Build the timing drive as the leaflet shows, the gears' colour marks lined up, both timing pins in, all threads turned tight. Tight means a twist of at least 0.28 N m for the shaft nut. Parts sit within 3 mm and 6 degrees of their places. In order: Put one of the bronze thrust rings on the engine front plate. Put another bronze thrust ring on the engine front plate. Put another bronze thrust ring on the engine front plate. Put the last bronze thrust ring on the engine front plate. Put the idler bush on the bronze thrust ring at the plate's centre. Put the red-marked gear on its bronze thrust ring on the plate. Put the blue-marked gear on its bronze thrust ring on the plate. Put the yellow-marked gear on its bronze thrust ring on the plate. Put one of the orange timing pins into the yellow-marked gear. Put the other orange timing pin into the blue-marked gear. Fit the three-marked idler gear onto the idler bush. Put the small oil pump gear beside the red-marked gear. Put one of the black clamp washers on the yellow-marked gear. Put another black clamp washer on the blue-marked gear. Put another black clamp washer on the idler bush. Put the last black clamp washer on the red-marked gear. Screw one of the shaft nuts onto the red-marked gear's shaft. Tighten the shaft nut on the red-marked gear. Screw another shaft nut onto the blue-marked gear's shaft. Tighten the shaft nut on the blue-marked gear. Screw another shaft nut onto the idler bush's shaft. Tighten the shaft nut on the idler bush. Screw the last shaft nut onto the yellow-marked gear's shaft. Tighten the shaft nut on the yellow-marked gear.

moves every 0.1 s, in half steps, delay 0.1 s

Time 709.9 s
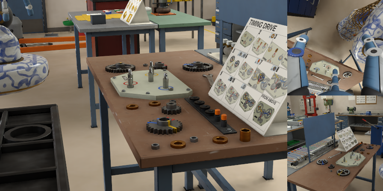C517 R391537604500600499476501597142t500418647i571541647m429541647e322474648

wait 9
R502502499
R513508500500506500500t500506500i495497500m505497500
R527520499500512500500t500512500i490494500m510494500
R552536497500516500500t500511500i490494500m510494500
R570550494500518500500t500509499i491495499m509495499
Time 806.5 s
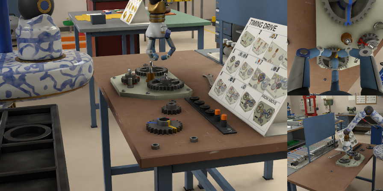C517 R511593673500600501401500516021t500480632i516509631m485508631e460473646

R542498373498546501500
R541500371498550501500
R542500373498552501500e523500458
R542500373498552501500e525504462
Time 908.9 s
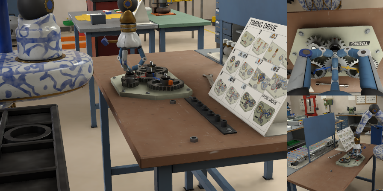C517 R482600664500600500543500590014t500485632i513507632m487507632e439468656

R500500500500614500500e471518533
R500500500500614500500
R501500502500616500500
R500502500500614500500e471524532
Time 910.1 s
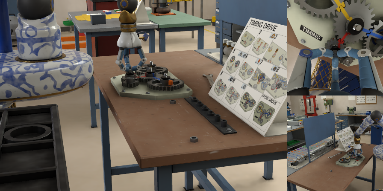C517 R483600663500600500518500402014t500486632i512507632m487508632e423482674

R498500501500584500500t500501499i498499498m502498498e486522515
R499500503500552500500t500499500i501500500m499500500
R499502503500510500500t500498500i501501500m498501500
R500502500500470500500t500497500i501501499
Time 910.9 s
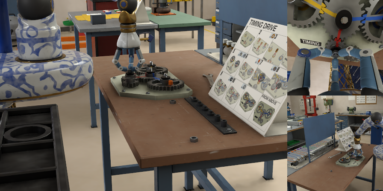C517 R482600664500600500500500400022t500482632i516510633m484510632e422484675

R500500500500384500500t500498500i501500500
R500498500500386500500
R501498497500386500500
R499500498500386500500e521478476
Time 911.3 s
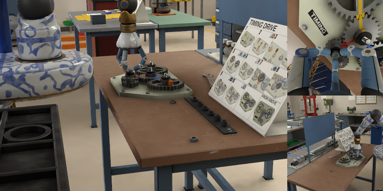C517 R482600664500600500574500433027t500479632i519511632m482511632e427478670

R500500500500384500500
R500500500500384500500
R500500500500384500500
R499500498500386500500e524482472
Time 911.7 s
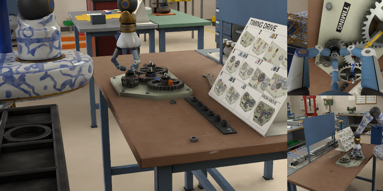C517 R482600664500600500599500511027t500478632i519511632m482511632e432473664

R500498500500386500500
R500498500500386500500
R502500499500386500500
R499500498500386500500e524488472
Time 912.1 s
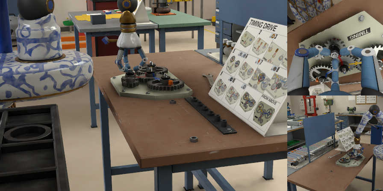C517 R482600664500600500559500581027t500478632i519511632m482511632e438469658

R500500500500386500500
R500498500500386500500
R502498499500386500500
R499500498500386500500
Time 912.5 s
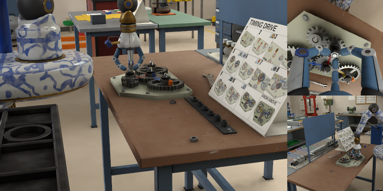C517 R482600664500600500479500598027t500478632i519511632m482511632e443467651

R500500500500386500500e520494478
R499500498500386500500
R500500500500386500500
R500500500500392500500t500503500i498499500m502499500
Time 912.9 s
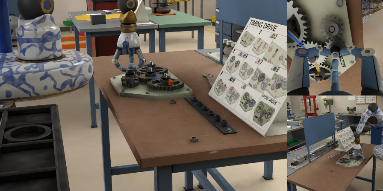C517 R482600664500600500413500549027t500478632i519511632m482511632e448465646

R500500500500414500500t500505500i496498500m504497500
R500500500500444500500i496498500
R499498498500472500500t500504500i496498500m504497500
Ri496498500m504498500
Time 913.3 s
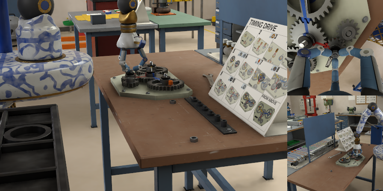C517 R482600664500600500401500489020t500483632i516509632m485509632e452465641

Rt500503501i496498500m504498500
R500500500t500499501i496498500m500501500
R500502500500504500500t500501499i497498498m503498498
R500502500500520500500t500502497i496498496m505497496
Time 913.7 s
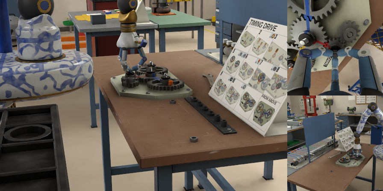C517 R482600664500600500401500485015t500484633i513508633m486508633e452465641

R500502500500542500500
R500502500500574500500t500502499e483504523
R501502502500598500500i496499498
R501502502500612500500
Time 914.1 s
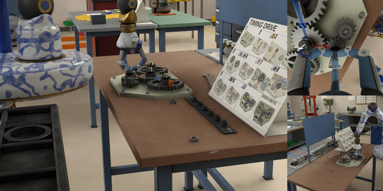C517 R482600664500600500401500515014t500485631i513507632m487507632e450465643

R501502502500616500500
R500502500500616500500e475508532
R500502500500616500500
R500502500500616500500
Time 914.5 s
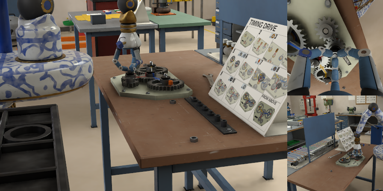C517 R482600664500600500443500582014t500485632i513507632m487507632e446466649

R500502500500616500500
R500502500500616500500e472514535
R501502502500616500500
R501502502500616500500
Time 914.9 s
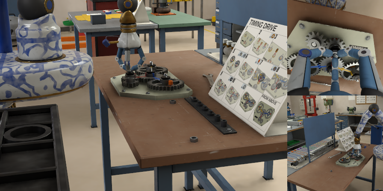C517 R482600664500600500523500597014t500485632i513507632m487507632e440468655

R500502500500616500500e472518535
R500502500500616500500
R498502501500616500500
R498502501500616500500e469524532
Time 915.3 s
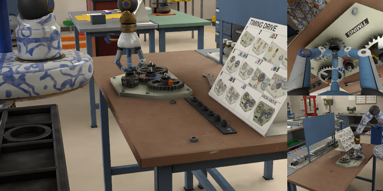C517 R483600664500600500588500548014t500484632i512507632m487507632e435471662

R499502503500616500500
R499502503500616500500
R501502502500616500500i498497498e473526531
R499502503500616500500
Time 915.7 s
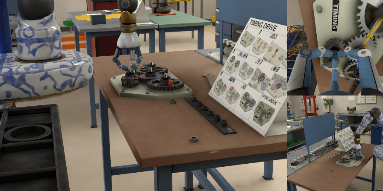C517 R483600663500600500594500467014t500485632i512508632m487507632e429476668

R499502503500616500500e475530530
R499502503500616500500t500502499m505496497
R499502503500616500500i496497498m506495497
R499502503500616500500t500503498i495497497m506495496e478530523
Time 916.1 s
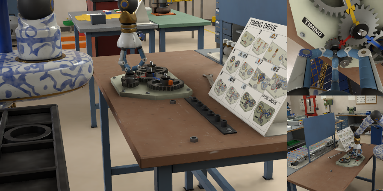C517 R483600663500600500538500408014t500485631i513507632m487508632e424481674

R499502503500612500500t500502499i496497498m505496497
R499502503500588500500t500501500i498499499m502499499
R499502503500556500500t500499500i500501500m499501500e489516512
R501502502500514500500t500498500i501501500m498501500
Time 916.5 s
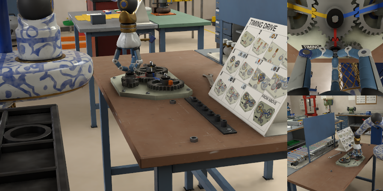C517 R482600663500600500464500407014t500486632i513508632m487508632e421486677

R499502503500474500500t500497500i502501500m497501500
R500502500500432500500t500497500i502501500m497501500
R500502500500402500500t500496500i504501500m496502500e514482486
R500500500500388500500i503501500
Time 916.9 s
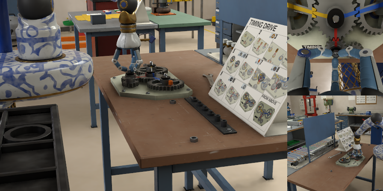C517 R482600664500600500478500402019t500483632i515509632m485509632e421485677

R500498500500384500500
R499498498500384500500e520474478
R500500500500384500500t500499501
R500500500500386500500
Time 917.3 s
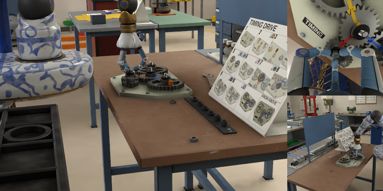C517 R482600664500600500557500418025t500480631i518510632m482510632e425480672

R502500499500386500500e525476474
R501500497500386500500
R500500500500386500500
R500498500500386500500e524478472
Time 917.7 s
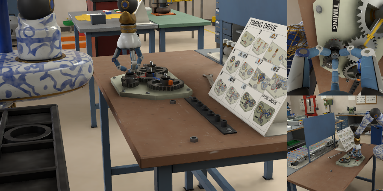C517 R482600664500600500599500487026t500479633i518510632m482510632e430475667

R500498500500386500500
R500500500500386500500i501500501
R502500499500386500500e525484470
R499500498500386500500
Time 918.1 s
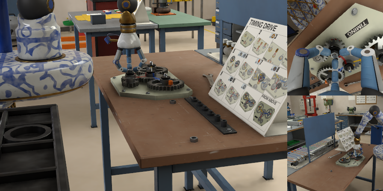C517 R482600664500600500576500565026t500479633i518510632m482510632e436470660

R499500498500384500500
R500498500500384500500
R500498500498386501500e521490476
R500500500498386501500
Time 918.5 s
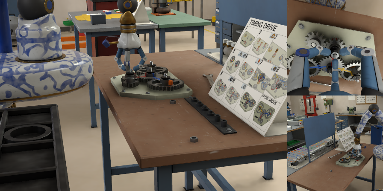C517 R482600664500600500503500600026t500479633i519510633m482510632e442467653

R499500498500386500500
R501500497500384500500e524492472
R500498500500384500500
R500500500500386500500
